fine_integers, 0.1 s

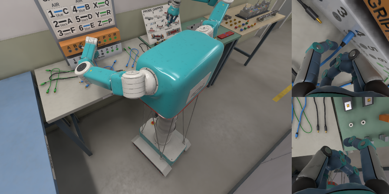R 382 -383 1113, 19 7 -98, -92 -33 -20, 0, tips 0 15 99, 17 0 123, 0 -15 76, -17 0 123. L 678 156 914, 49 -9 -87, 85 -16 50, 0, tips 0 -15 98, 15 0 123, 0 15 76, -15 0 123. Base. Camera -269 530 1597, 43 -45 -78, -71 -71 1
38202,-38296,111274,-24247,17077,-1711,0,0,1488,9909,1692,0,12321,0,-1541,7586,-1691,0,12321,67752,15577,91408,20804,17296,4581,0,0,-1494,9778,1529,0,12297,0,1541,7617,-1538,0,12339,0,0,0

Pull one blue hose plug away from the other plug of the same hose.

38188,-38307,111276,-24246,17077,-1714,0,0,2331,8517,1620,0,12263,0,-1717,7875,-1619,0,12264,65702,16867,92739,19526,19354,4857,0,0,-2291,8450,1545,0,12300,0,1742,7892,-1503,0,12343,-10,0,0
